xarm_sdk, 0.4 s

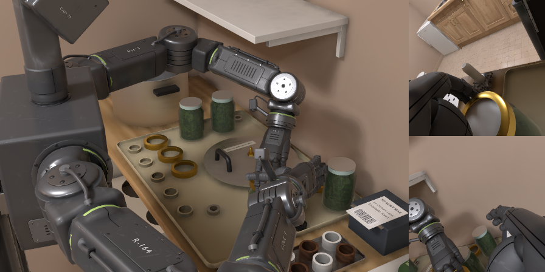R 444 -83 283, -8 94 -34, 100 9 -1, 81, tips 12 -31 89, 18 109 90, 3 111 91, -11 110 89, -25 103 72. L 478 74 153, 0 0 -100, 62 79 0, 67, tips 13 -1 105, 20 -81 105, 5 -80 105, -9 -36 47, -18 -35 42. Base. Camera 99 -882 832, 21 85 -49, 97 -26 -3
right.set_servo_cartesian([443.9, -82.8, 283.1, -178.9, -70.1, 93.9])
right.set_gripper_position(850)
right.move_thumb(11.7, -30.6, 89.4)
right.move_index(17.7, 109.4, 90.5)
right.move_middle(3.2, 110.5, 91.1)
right.move_ring(-10.6, 109.7, 88.8)
right.move_little(-25.3, 103.4, 72.1)
left.set_servo_cartesian([478.4, 74.0, 153.2, 179.9, -0.2, 141.8])
left.set_gripper_position(710)
left.move_thumb(12.9, -0.8, 104.7)
left.move_index(19.6, -80.9, 105.3)
left.move_middle(4.6, -80.5, 105.4)
left.move_ring(-8.7, -36.3, 46.9)
left.move_little(-18.4, -35.1, 42.4)
base.move(0.0, 0.0, 0.0)

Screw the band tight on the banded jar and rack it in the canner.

right.set_servo_cartesian([443.4, -83.0, 283.2, -178.7, -70.1, 93.7])
right.move_thumb(12.5, -22.5, 97.8)
right.move_index(17.7, 106.8, 92.0)
right.move_middle(3.2, 108.9, 91.9)
right.move_ring(-10.6, 103.9, 93.9)
right.move_little(-24.1, 99.7, 75.9)
left.set_servo_cartesian([456.6, 66.1, 160.6, 179.9, -0.3, 152.2])
left.set_gripper_position(551)
left.move_thumb(15.2, -39.8, 98.7)
left.move_index(17.6, -57.8, 105.3)
left.move_middle(5.0, -60.1, 103.2)
left.move_ring(-9.0, -35.7, 46.6)
left.move_little(-18.1, -35.1, 42.4)
base.move(-0.1, -0.1, 0.0)
